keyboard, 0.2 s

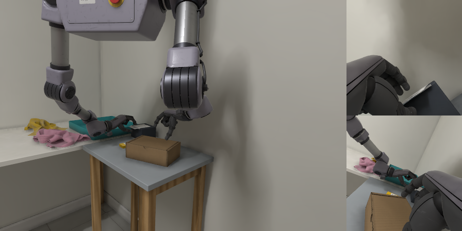R -39 240 890, -45 88 16, -52 -40 76, 52, tips 15 1 124, 25 91 126, 5 43 74, -11 40 66, -27 38 60. L -232 312 1216, 64 53 56, -39 85 -35, 31, tips 15 -24 125, 23 -70 125, 5 -70 126, -11 -40 66, -27 -38 59. Base. Camera 391, 1 19 98, 100 -4 0

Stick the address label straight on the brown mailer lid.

R> x1 L> x10 thumb 0 -3 0 index 0 5 1 middle 0 4 0
